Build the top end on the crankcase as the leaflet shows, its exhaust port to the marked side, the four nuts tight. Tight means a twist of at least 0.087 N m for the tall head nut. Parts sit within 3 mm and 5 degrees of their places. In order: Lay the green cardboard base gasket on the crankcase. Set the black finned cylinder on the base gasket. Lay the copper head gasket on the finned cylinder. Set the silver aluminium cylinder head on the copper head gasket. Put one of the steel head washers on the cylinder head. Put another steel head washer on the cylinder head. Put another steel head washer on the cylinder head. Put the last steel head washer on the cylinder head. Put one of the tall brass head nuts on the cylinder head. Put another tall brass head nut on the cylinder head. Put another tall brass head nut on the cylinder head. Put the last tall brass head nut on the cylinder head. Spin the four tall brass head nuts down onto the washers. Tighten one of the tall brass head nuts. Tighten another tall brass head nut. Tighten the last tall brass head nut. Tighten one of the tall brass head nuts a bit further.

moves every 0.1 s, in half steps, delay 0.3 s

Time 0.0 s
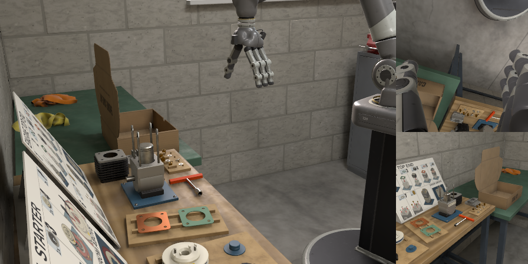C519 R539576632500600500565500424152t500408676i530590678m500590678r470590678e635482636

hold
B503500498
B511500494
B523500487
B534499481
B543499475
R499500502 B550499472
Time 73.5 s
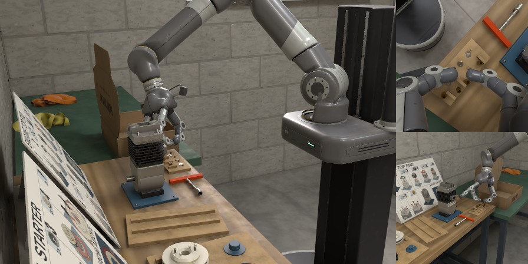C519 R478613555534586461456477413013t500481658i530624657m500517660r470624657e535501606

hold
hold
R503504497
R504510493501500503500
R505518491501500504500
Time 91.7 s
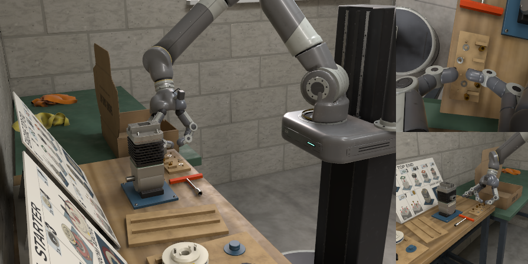C519 R479612557518589458413494451011t500482658i530624658m500516660r470625657e545492601

hold
hold
R499500502
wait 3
R501500498503506499500
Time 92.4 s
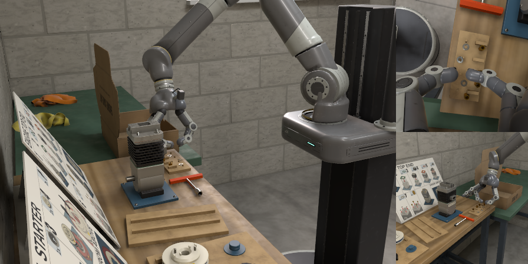C519 R479613558518589458413494451012t500481658i530624657m500516660r470625657e545492601

R501500496508514496500
R504498495514526494500
R506498494521538492500
R507498492526548491500
R506500489530556491500
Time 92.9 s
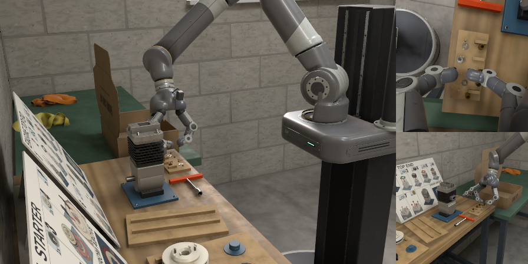C519 R479613557517590460411497455012t500481658i530624657m500516660r470625657e545491599

R507500490530558493500
R507500490528560496500
R507502490528560498500
R506502489527558500500
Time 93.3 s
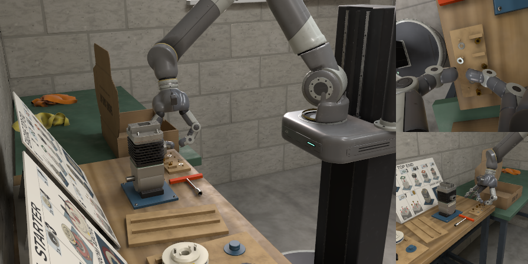C519 R480613556510596475401510497012t500481658i530624657m500516660r470625657e551485586

R505502491522552503500
R506502494517546505500
R505504497513532504500
R501502498510520503500
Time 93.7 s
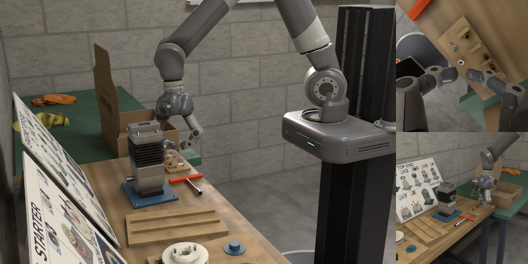C519 R481613554504599490408508538012t500481658i530625657m500516660r470625657e554483578

hold
hold
R500500500500500500500
hold
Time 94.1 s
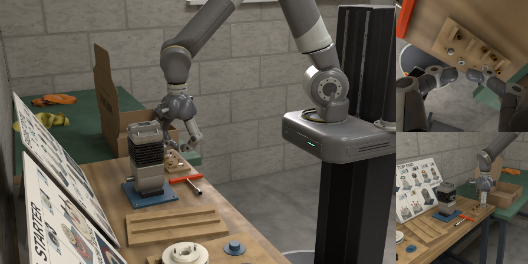C519 R482614553500600500422500562012t500481658i530625657m500516660r470625657e556482573

hold
R502506501500496500500
R503512499500492500500
R503520499500490500500
R502526501500492500500
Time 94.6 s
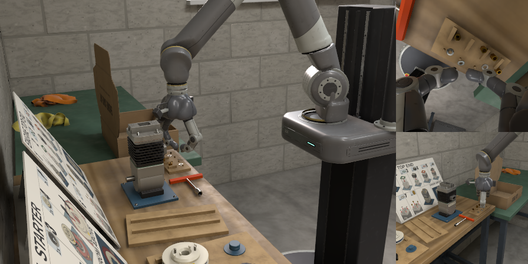C519 R482614553500600500421500562012t500481658i530625657m500516660r470625657e556482573

R502526501500494500500
R500524500
R500516500
hold
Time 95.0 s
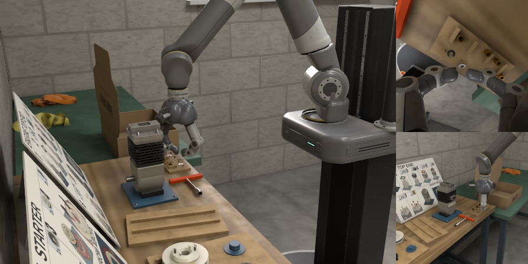C519 R483619553500600500418500557012t500481658i530625657m500516660r470625657e552483573

R500502500
hold
R500500500
hold
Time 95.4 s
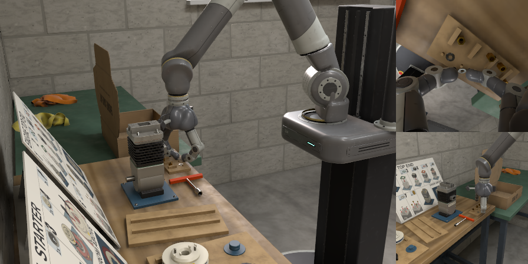C519 R483622553500600500417500556012t500481658i530625657m500516660r470625657e551484573

Rt500504500m500496500
Rt500505500m500495500
Rt500505500m500495500
Rt500499500m500499500
Rt500500499i500498502m500496497r500498502
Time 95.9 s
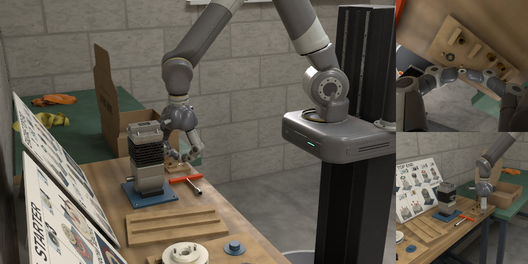C519 R483622553500600500417500556008t500483658i530625657m500515660r470625657e551484573

Rt500501498i500493506m500494496r500493506
Ri500493506m500495497r500493506
R500498500t500503499i500492506m500495497r500492506
R500494500i500492506r500492506
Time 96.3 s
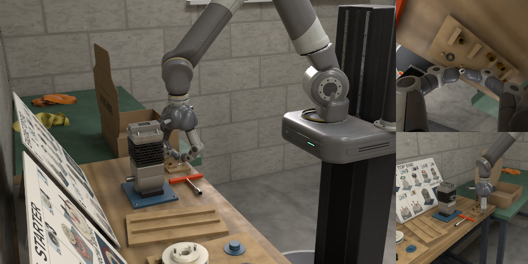C519 R483622553500600500417500556006t500484658i530624658m500513660r470624658e551484573

R500486500i500492506r500492506
R500478500i500492505r500492505
R500472500i500493505r500493505
R500472500i500494504r500494503
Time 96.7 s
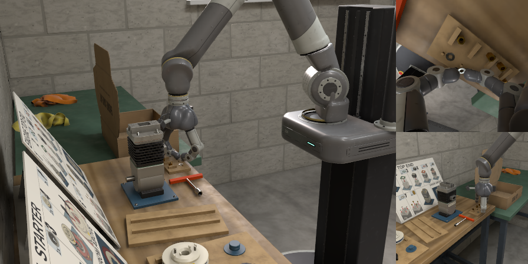C519 R483621553500600500417500556005t500484657i530614666m500513660r470614666e552483573

R500478500i500495503r500495503
R500484500i500498501r500497501
Ri500499500r500496502
Ri500499500
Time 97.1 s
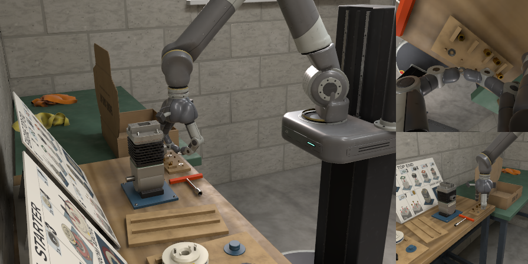C519 R483615553500600500417500556005t500484658i530605672m500513660r470605672e556482573

hold
Ri500497501m500495498
R500498500
R499488497500496500500
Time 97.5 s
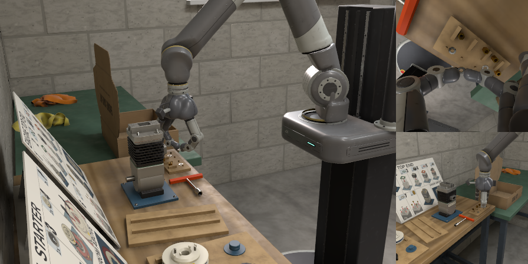C519 R482614553500600500417500556005t500484658i530602673m500513660r470601674e556481573

R498474493502490501500
R495452484504482501500
R490434472504476501500
R484422457504470499500
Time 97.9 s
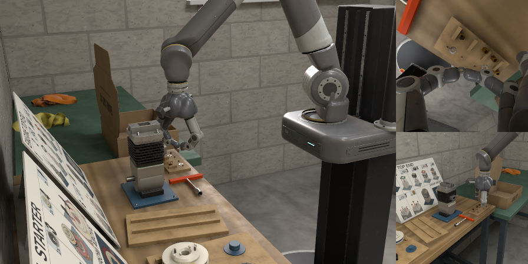C519 R482612553500600500416500554005t500484658i530600674m500513660r470600674e557481573

R478418443506466500500
R473422433506464500500
R471426426506462500500e482506490
R470432421506464500500
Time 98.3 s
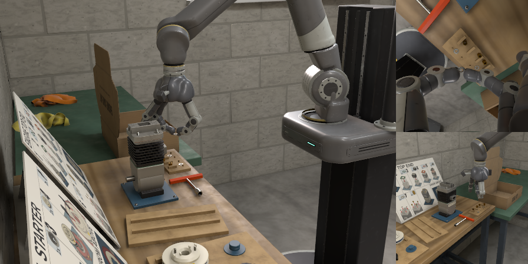C519 R479594544498600504406497533005t500484658i530600674m500513660r470600674e563479570

R467438418506464500500
R467444412507462498500
R466452410507464498500
R464466407507464498500
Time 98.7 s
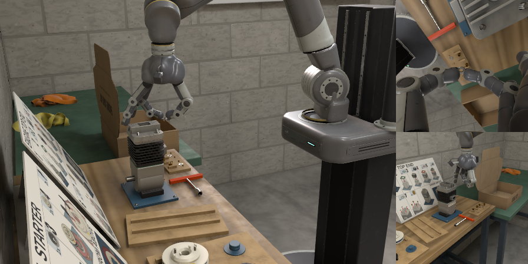C519 R472578526496600508400496504005t500484658i530600674m500513660r470600674e558481567

R464480409507464498500
R468500421507468498500
R476514436504474499500
R483520459502482501500
